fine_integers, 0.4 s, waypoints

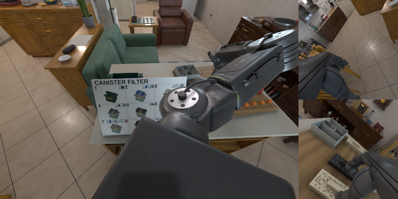R -55 -795 925, 6 -9 -99, -81 -59 0, 51, tips 12 7 105, 20 71 105, 5 71 105, -8 34 55, -18 33 50. L 514 242 1244, 0 0 -100, -100 0 0, 81, tips 13 10 103, 18 -89 104, 3 -90 105, -11 -90 102, -24 -88 86. Base. Head -63 52. Camera 85 -69 1403, 28 -55 -78, -89 -45 0
-5529,-79475,92452,27563,-13970,1472,5082,1225,734,10460,1991,7101,10542,500,7052,10538,-827,3357,5528,-1806,3309,4956,51358,24197,124412,22212,-22211,-31,8060,1265,1033,10331,1775,-8903,10426,334,-8953,10525,-1056,-9012,10209,-2366,-8787,8574,0,0,0,-11011,9006

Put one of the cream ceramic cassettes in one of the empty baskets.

-5332,-79394,90136,27563,-13941,1461,3416,1226,1748,10460,1990,6072,10543,500,6025,10539,-831,3357,5530,-1744,3318,4847,51351,24190,124418,22212,-22209,-15,8060,1265,1033,10331,1775,-8903,10426,334,-8953,10525,-1056,-9012,10209,-2367,-8787,8574,7,-1,-1,-10993,9006
